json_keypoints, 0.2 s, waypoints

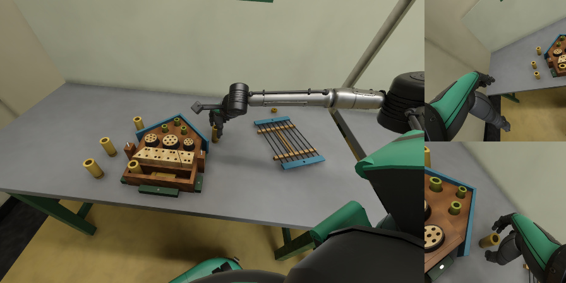R 505 -284 68, 0 1 -100, 97 -24 0, 51, tips 15 14 124, 24 80 125, 6 80 125, -10 40 66, -22 39 60. L 410 331 396, 0 0 -100, -99 16 0, 96, tips 15 12 123, 21 -106 124, 4 -106 125, -13 -107 122, -28 -104 102. Base. Head -28 43. Camera 114 -39 505, 58 -34 -74, -46 -88 4
{"right": {"points": [504.9, -284.7, 188.2, 470.3, -275.3, 68.3, 539.2, -292.5, 68.0], "thumb": [15.3, 13.8, 124.3], "index": [23.9, 79.9, 125.3], "middle": [6.4, 79.8, 125.3], "ring": [-9.6, 40.4, 66.2], "little": [-21.6, 39.3, 59.5]}, "left": {"points": [409.4, 330.7, 516.4, 352.5, 340.0, 396.2, 466.9, 321.1, 396.6], "thumb": [15.1, 12.0, 123.1], "index": [21.1, -105.7, 124.2], "middle": [4.0, -106.2, 125.3], "ring": [-12.5, -106.9, 121.5], "little": [-28.1, -104.4, 102.2]}, "base": [0.0, 0.0, 0.000], "head": [-0.486, 0.750]}

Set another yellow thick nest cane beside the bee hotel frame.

{"right": {"points": [504.5, -284.2, 219.8, 470.4, -275.7, 99.7, 539.4, -292.1, 99.9], "thumb": [14.6, 14.4, 124.4], "index": [23.9, 80.1, 125.4], "middle": [6.3, 79.7, 125.2], "ring": [-9.6, 40.4, 66.3], "little": [-21.5, 39.3, 59.5]}, "left": {"points": [408.8, 330.6, 516.2, 352.2, 339.6, 395.9, 466.7, 321.3, 396.5]}, "base": [0.0, -1.0, -0.001]}
